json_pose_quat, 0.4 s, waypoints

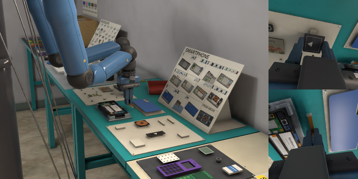R 434 7 35, 0 0 -100, 100 -2 0, 7. L 485 194 42, 0 0 -100, 0 -100 0, 47. Base. Camera -170 -1396 585, 39 87 -31, 91 -41 0
{"right": {"position": [0.434, 0.007, 0.035], "rotation": [0.001, -0.715, -0.699, 0.000], "gripper": 0.007}, "left": {"position": [0.485, 0.194, 0.042], "rotation": [0.001, 1.000, 0.001, -0.002], "gripper": 0.047}, "base": [0.000, 0.000, 0.000]}

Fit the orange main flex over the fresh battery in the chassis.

{"right": {"position": [0.366, -0.014, 0.051], "rotation": [0.000, -0.710, -0.705, 0.000], "gripper": 0.005}, "left": {"position": [0.389, 0.170, 0.060], "rotation": [0.001, 1.000, 0.001, -0.001], "gripper": 0.045}}
